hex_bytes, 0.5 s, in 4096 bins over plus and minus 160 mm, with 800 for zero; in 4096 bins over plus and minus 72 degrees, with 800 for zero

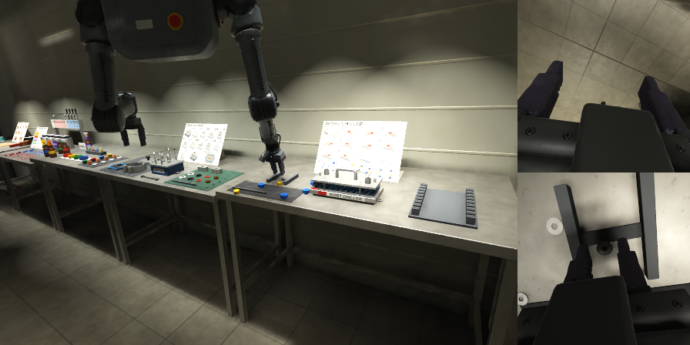R 70 455 1430, 17 95 26, 83 0 -55, 34. L -634 245 1402, 0 100 0, 94 0 -33, 94. Base. Camera 505, -2 30 95, 100 8 0

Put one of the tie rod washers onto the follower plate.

78B7F397D7F681380CA4A800800800800800800000800800800
